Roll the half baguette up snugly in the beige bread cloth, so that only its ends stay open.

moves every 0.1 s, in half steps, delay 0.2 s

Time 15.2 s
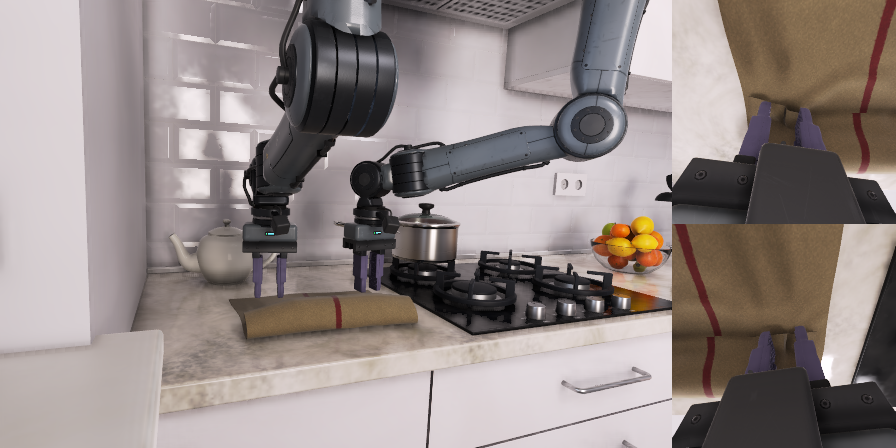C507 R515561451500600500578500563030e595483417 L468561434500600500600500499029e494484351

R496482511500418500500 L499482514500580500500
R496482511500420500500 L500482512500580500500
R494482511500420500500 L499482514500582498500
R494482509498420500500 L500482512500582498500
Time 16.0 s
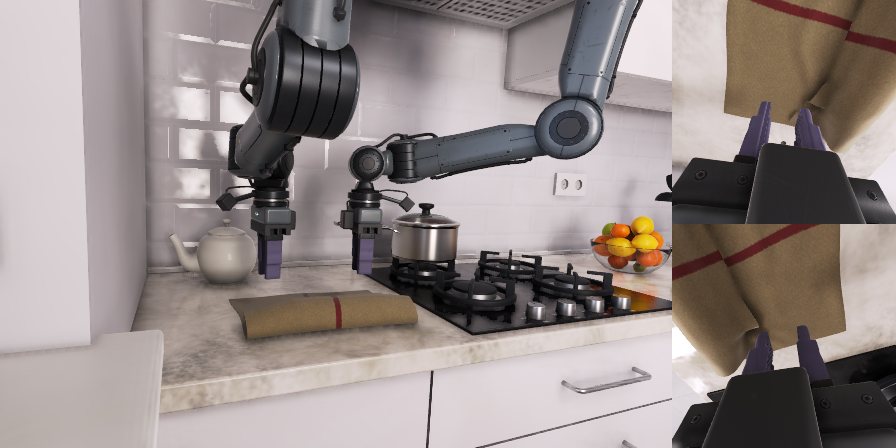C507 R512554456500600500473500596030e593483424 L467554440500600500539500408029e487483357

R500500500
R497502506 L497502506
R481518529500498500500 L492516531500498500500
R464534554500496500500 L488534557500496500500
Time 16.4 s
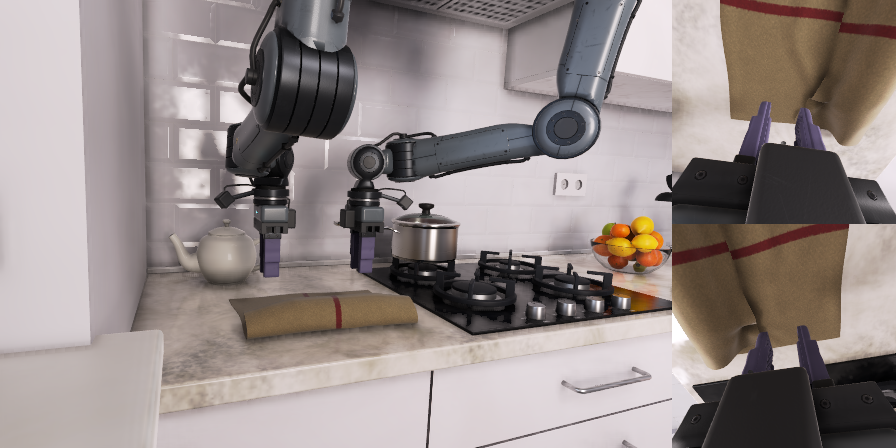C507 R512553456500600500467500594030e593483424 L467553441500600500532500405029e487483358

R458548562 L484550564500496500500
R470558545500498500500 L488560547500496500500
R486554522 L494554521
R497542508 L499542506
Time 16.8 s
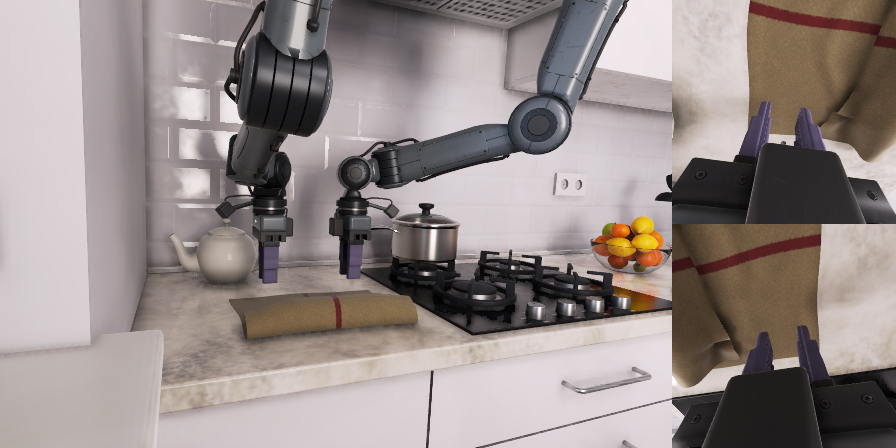C507 R506561466500600500465500594030e584480434 L465561451500600500534500406029e480481368

R500530498 L500530498
R500518498500500500488 L500518498500500500488
R500508498
R503506494500500500478 L503504494500500500490
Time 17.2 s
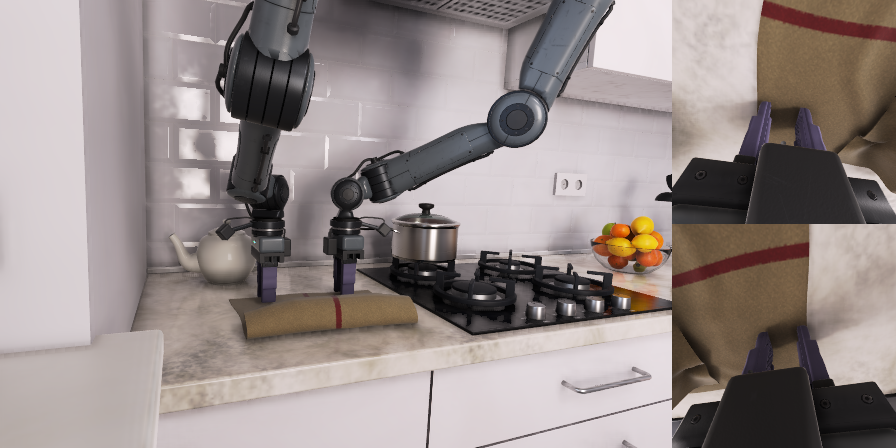C507 R504571469500600500465500594030e578477439 L464571453500600500535500406029e476479374

R506506489 L504504491
R508506487500500500495 L506504487
R511506486 L507504483500500500490
R511506484 L507504483500500500490
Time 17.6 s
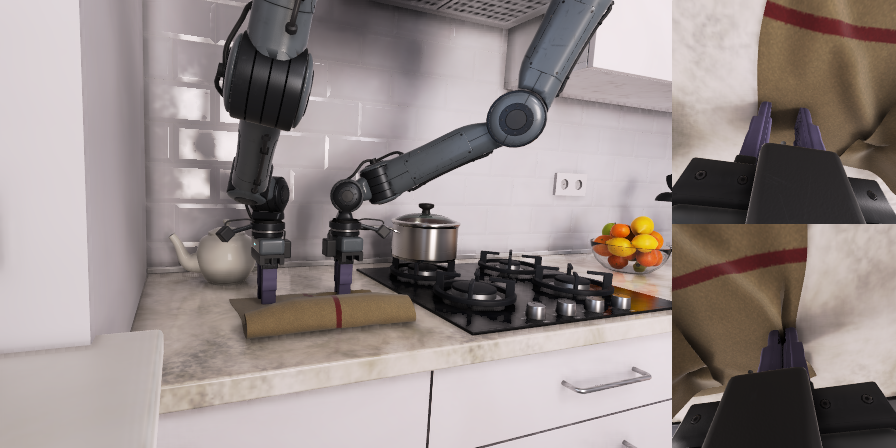C507 R504571468500600500465499594003e579477438 L464571453500600500535500406019e476479373

R509506485 L505504485498500500490
R506506489 L504504489498500500490
hold
R505506493 L503504492498500500495
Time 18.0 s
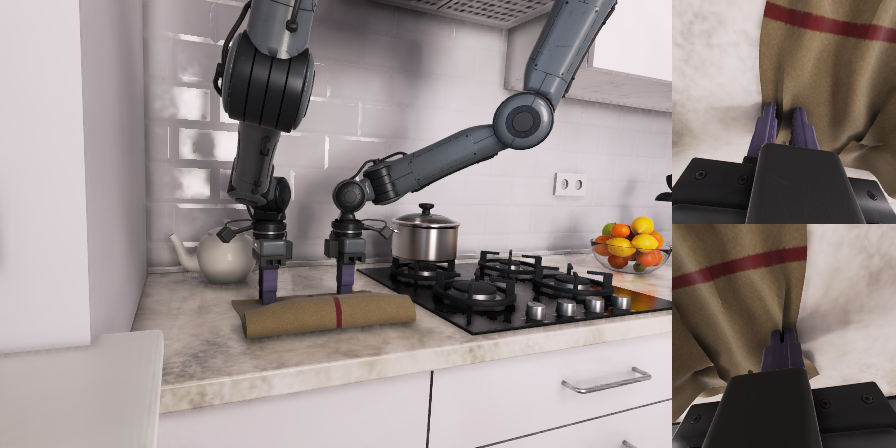C507 R505571466499600501465499594003e581478437 L465571451500600500535501406019e476480370

hold
hold
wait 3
R508480489 L506480489
R511454482 L507454483
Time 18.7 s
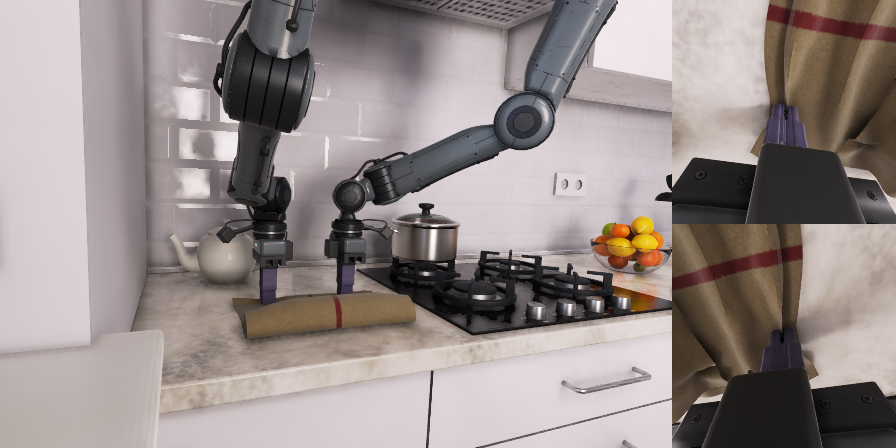C507 R505571466499600501465499594003e581478437 L465571451500600500535500406002e476480370

R509442483 L507442483
R507440483 L507440483
R512438466 L514436466
R522438443 L522438443
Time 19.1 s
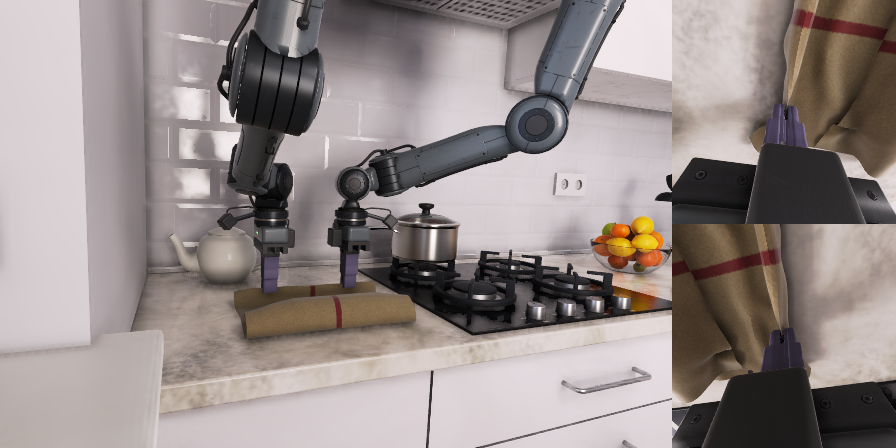C507 R506562463500600500465499594002e586480433 L466562448500600500535500406002e480482365

R530448426 L528450424
R531462418 L529464416500500500500
R532480412 L532480412
R534496411 L534496411
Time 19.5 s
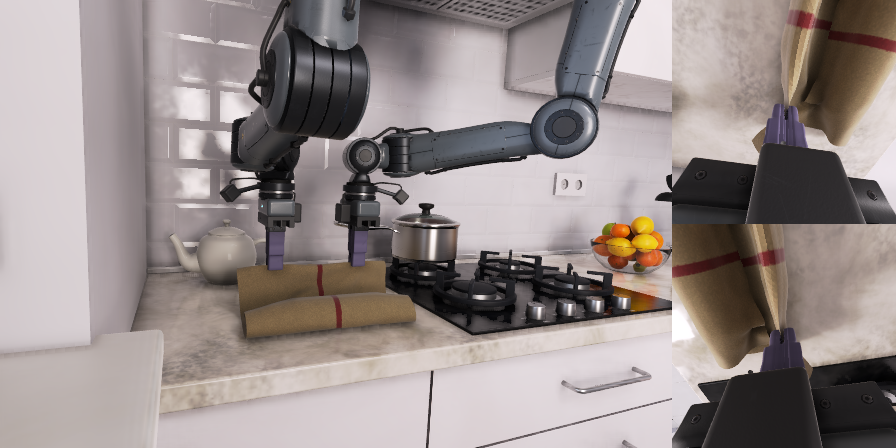C507 R511548449499600500465499594002e595483419 L471548434500600500535500406002e495484350

R534516415 L532514412
R531532418 L531530416
R528546424 L528548424e457476413
R526552434498500500518 L524554433500500500518e444474429
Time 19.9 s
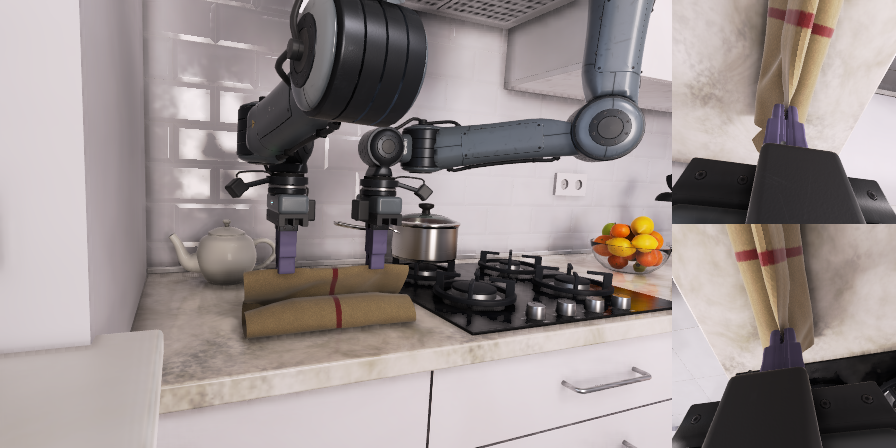C507 R518549430500600501465499594002e606484416 L479549415500600500535500406002e497480330

R517536462 L515536460e460482462
R504512489 L504512489e488494490
Le502500500
L500500500
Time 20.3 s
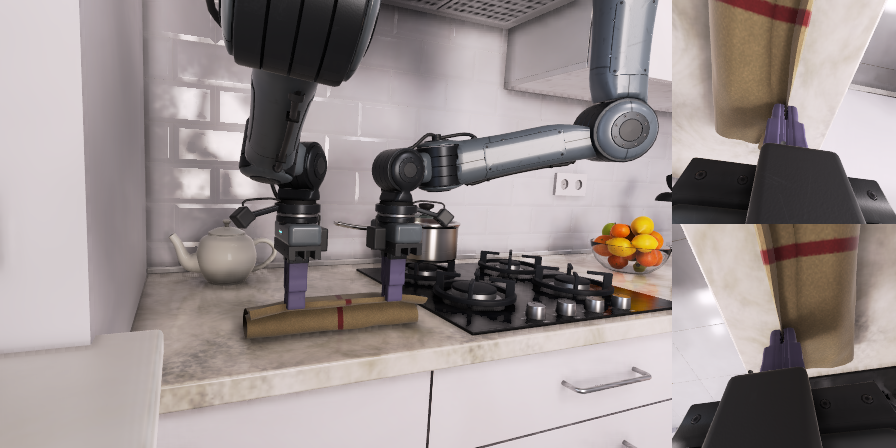C507 R523558419500600500465500594002e610483419 L483558403499600500535500406002e489477320

hold
R500504498 L500502498
R504520491 L504520491
R508538477 L508538477
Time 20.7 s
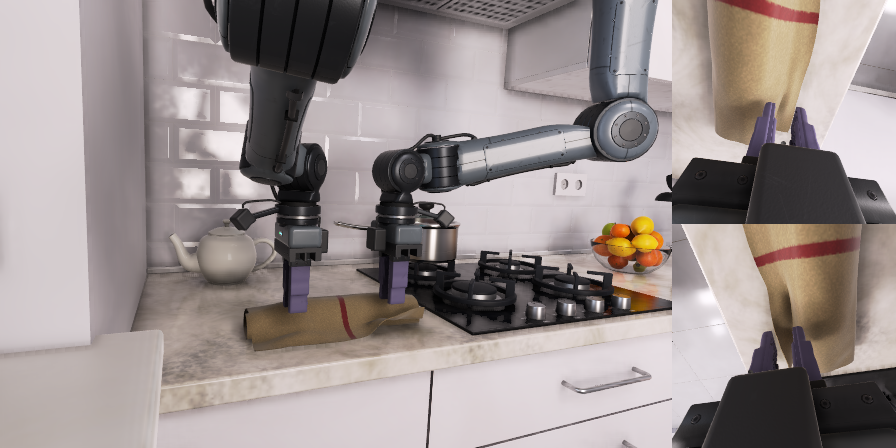C507 R523558419500600500465500594020e610483419 L483558404500600500535500406020e489476320

R513536462 L513538462
R518520455500500500540 L517520452500500500540
R521474463 L511474459
R516430480 L502430476500500498500
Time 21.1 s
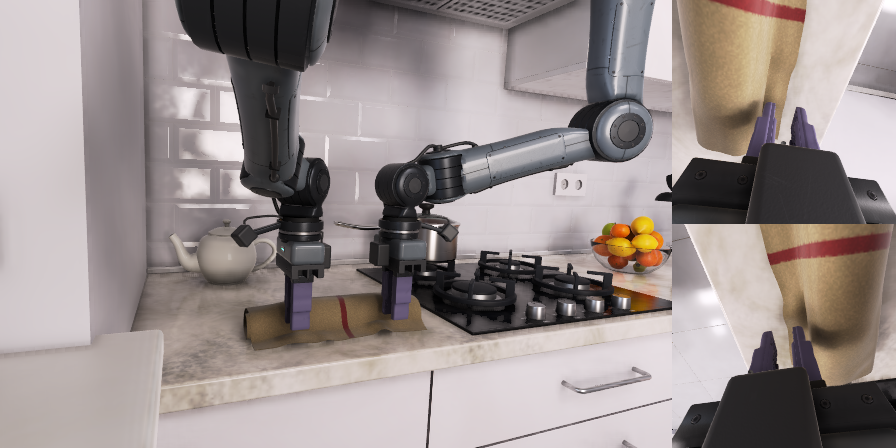C507 R525564413500600500465500594020e610483422 L485564398499600500535500406020e481473315

R512410502 L491410496
R511406516 L481406507
R512406524 L476404512e667510544
R512414524 L478414508
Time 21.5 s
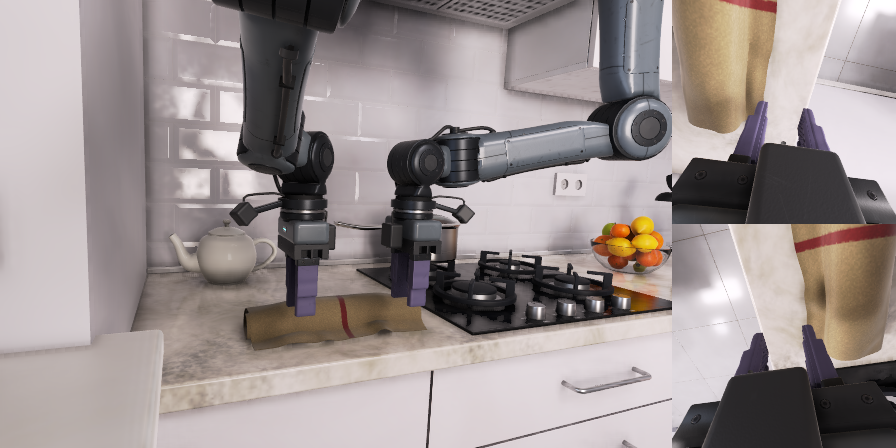C507 R528552409500600500465500594047e616483417 L485552393500600501535500406043e492472310

R507446516 L487448502
L494482501498500502500
L494496497
hold
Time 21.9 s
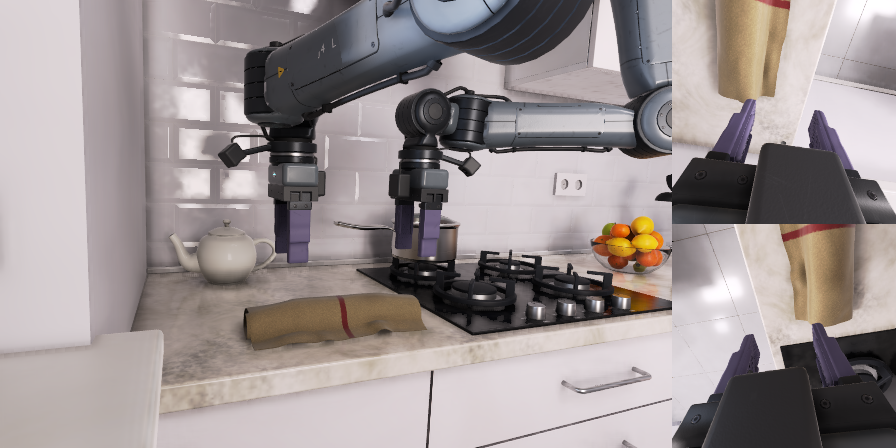C507 R530535413500600499465500594060e619482407 L481535395501600501535500406060e522472321

hold
hold
hold
hold
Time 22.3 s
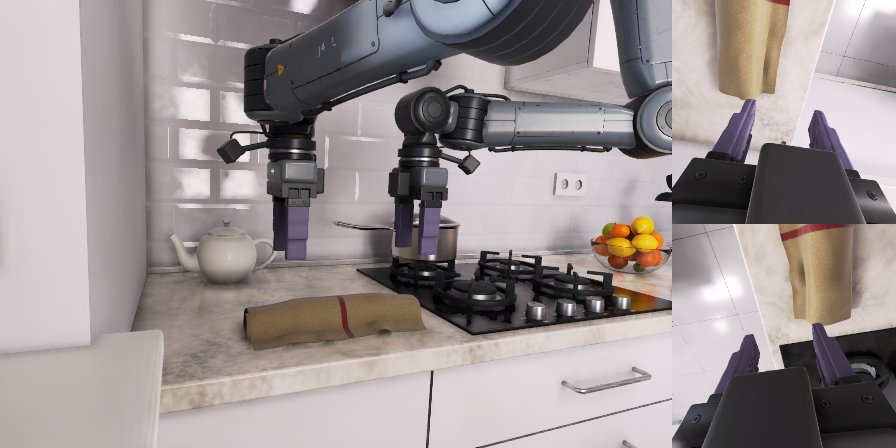C507 R530535413500600500465500594060e619482407 L481535395500600500535500406060e522472321

hold
hold
hold
hold
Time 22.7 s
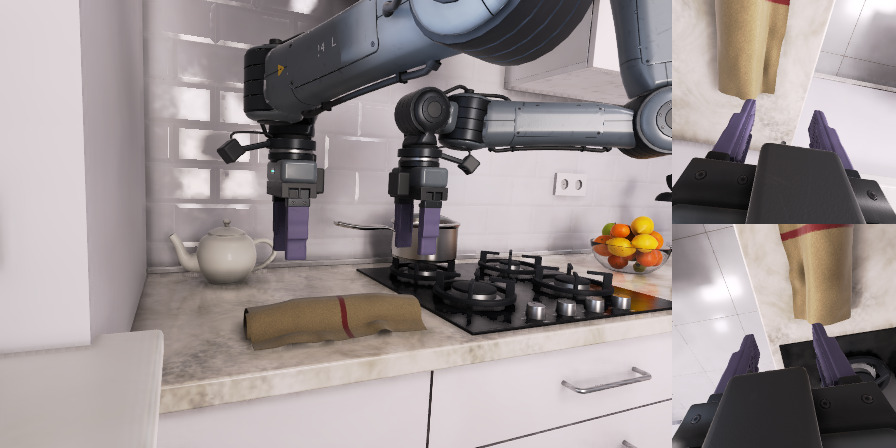C507 R530535413500600500465500594060e619482407 L481535395500600500535500406060e522472321

hold
hold
hold
hold
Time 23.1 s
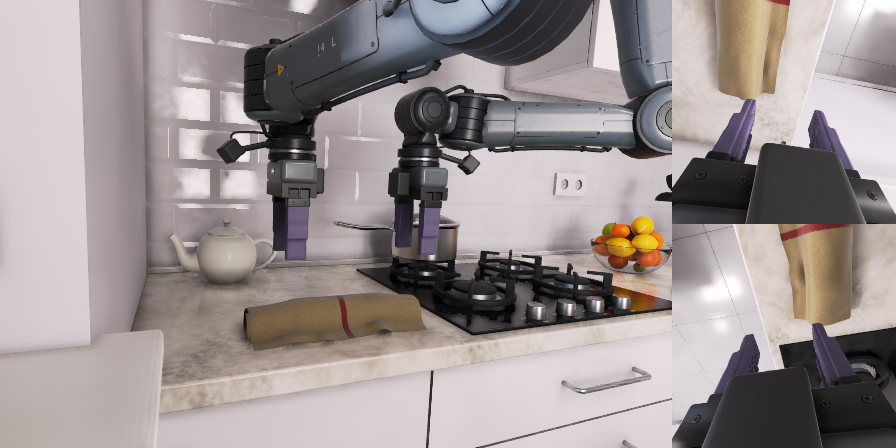C507 R530535413500600500465500594060e619482407 L481535395500600500535500406060e522472321

done
